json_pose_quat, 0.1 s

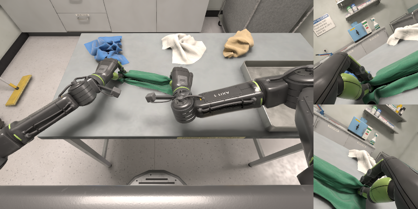R 514 -70 844, 58 6 -81, 81 -15 57, 0, tips 16 39 125, 24 51 126, 6 49 126, -10 43 56, -22 42 51. L 554 148 843, 52 -28 -81, -81 15 -57, 0, tips 15 -38 125, 26 -48 125, 7 -49 125, -10 -43 56, -22 -42 51. Base. Head 0 58. Camera 91 1 1326, 53 0 -85, 0 -100 0
{"right": {"position": [0.514, -0.070, 0.844], "rotation": [0.179, 0.717, 0.625, 0.251], "gripper": 0.000, "thumb": [0.016, 0.039, 0.125], "index": [0.024, 0.051, 0.126], "middle": [0.006, 0.049, 0.126], "ring": [-0.010, 0.043, 0.056], "little": [-0.022, 0.042, 0.051]}, "left": {"position": [0.554, 0.148, 0.843], "rotation": [0.122, -0.587, 0.749, -0.284], "gripper": 0.000, "thumb": [0.015, -0.038, 0.125], "index": [0.026, -0.048, 0.125], "middle": [0.007, -0.049, 0.125], "ring": [-0.010, -0.043, 0.056], "little": [-0.022, -0.042, 0.051]}, "base": [0.000, 0.000, 0.000], "head": [-0.002, 1.013]}

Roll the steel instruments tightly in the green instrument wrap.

{"right": {"position": [0.513, -0.069, 0.844], "rotation": [0.231, 0.696, 0.615, 0.291], "thumb": [0.020, 0.078, 0.105], "index": [0.019, 0.033, 0.118], "middle": [0.003, 0.030, 0.114], "little": [-0.022, 0.042, 0.050]}, "left": {"position": [0.552, 0.149, 0.842], "rotation": [0.166, -0.567, 0.735, -0.334], "thumb": [0.020, -0.075, 0.106], "index": [0.018, -0.032, 0.117], "middle": [0.004, -0.033, 0.115], "little": [-0.021, -0.041, 0.052]}}
